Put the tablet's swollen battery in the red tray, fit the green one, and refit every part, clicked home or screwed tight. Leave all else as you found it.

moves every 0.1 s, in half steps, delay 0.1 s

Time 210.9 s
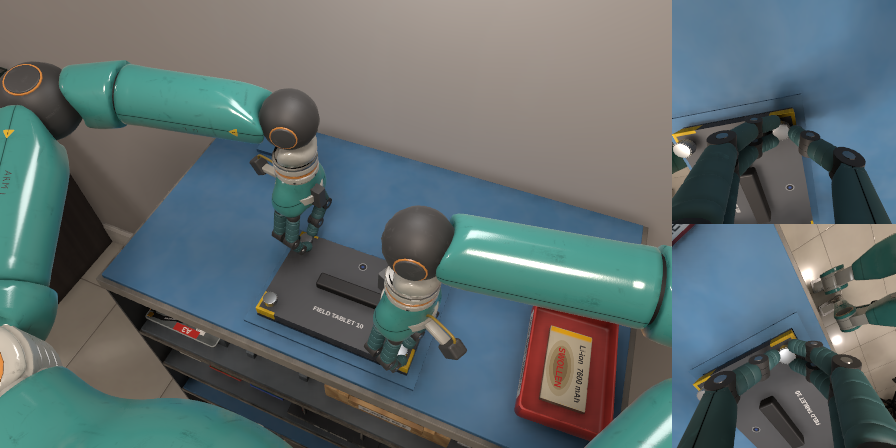C552 R516664325500600500416500445008t500487645i512512646m488513647e583600293 L483664371500600500571500570008t500513645i512488646m488488646e408600377

R499500498499616498500 L501500497500614500500
R499500498500614500500 L501500497500614500500t500488494i500511495m500510496
R499500498500614500500 L499500498500616500500t500486494i500512495m500511496
R499500498500616500500e494480496 L499500498500616500500
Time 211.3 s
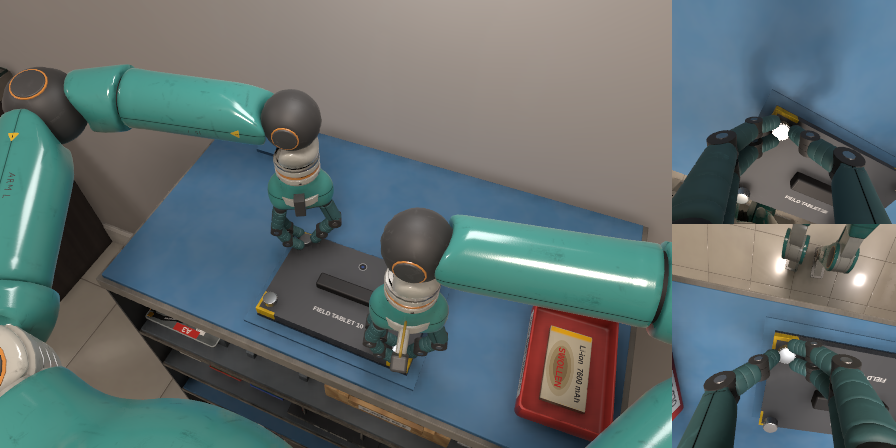C552 R516664324500600500404500529008t500487645i512512646m488513647e583597292 L483664370500600500600500491008t500513645i512488646m488488646e408603377

R497500499500616500500 L499500498500616500500
R497500499500616500500 L499500498502616499500e496506501
R497500499500614500500 L497500499500614500500
R497500499500614500500e491482499 L497500499501614502500
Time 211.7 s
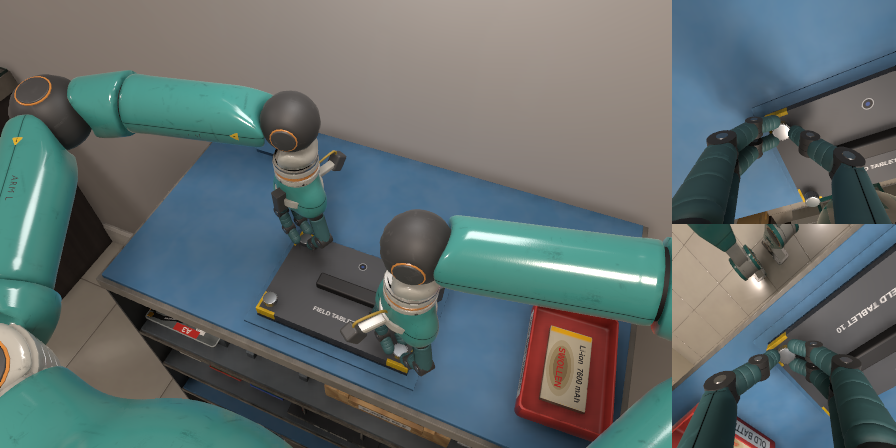C552 R516664324500600500461500592008t500487645i512512646m488513647e581593291 L483664370500600500556500417008t500513645i512488646m488488646e408605378

R498500501500614500500 L497500499501614502500
R498500501500616500500 L496500499500616500500t500488495i500510496m500509496
R498500501500616500500e491482499 L496500501500614500500t500487494i500511495m500510496e496506501
R498500501500616500500 L496500501501614502500t500486493i500512495m500511495
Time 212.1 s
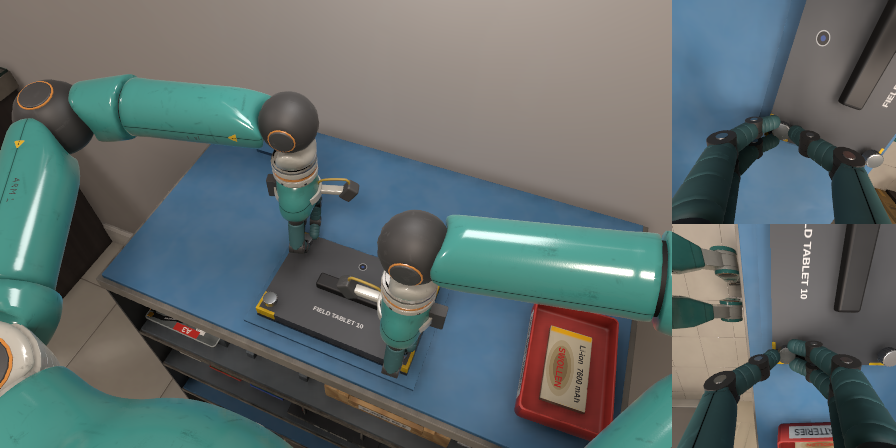C552 R515664324500600501546500589008t500487645i512512646m488513647e580590291 L482664370500600500472500404008t500513645i512488646m488488646e407608378

R499500503500614500500 L496500501501614502500
R499500503498610501500e489482499 L497500503501612502500t500486494
R498500501500596500500 L499500503500596500500
R498500501499574498500 L499500503500574500500
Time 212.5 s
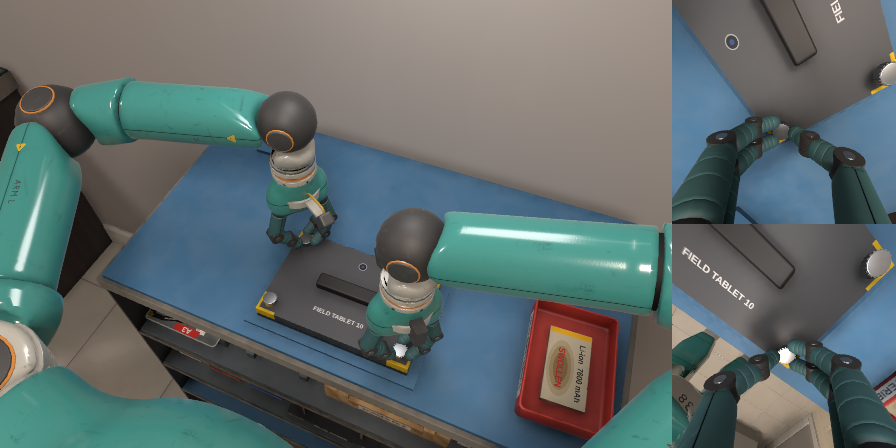C552 R515664324500600500597500523008t500487645i512512646m488513647e578586291 L482665370500600500409500459008t500513645i512488646m488488646e407610379

R500500500500540500500 L499500503500542500500
R500500500500514500500 Lt500491496i500509496m500507497
R499500498500502500500 Lt500489496i500510496m500508497
Lt500489495i500511496m500509496
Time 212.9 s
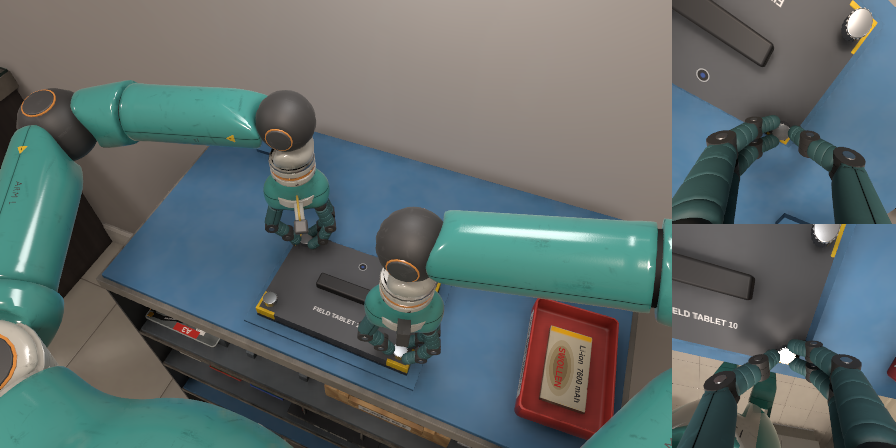C552 R515664325500600500599500487008t500487645i512512646m488513647e577584291 L482665370500600500400500493008t500513645i512488646m488488646e407611379

Rt500512495i500491497m500490496 Lt500491496i500508497m500507497
Rt500504499i500497499m500497499 Lt500497499i500503499m500502499
R499500498500494500500t500499500i500501500m500501500 L500500500501494502500t500501500i500499500m500499500
R499502498500470500500t500498500i500502500m500502500 L500500500500470500500t500502500i500498500m500498500e504490499
R499502498500442500500t500497500i500503500m500503500 L500500500500442500500t500503500i500497500m500497500
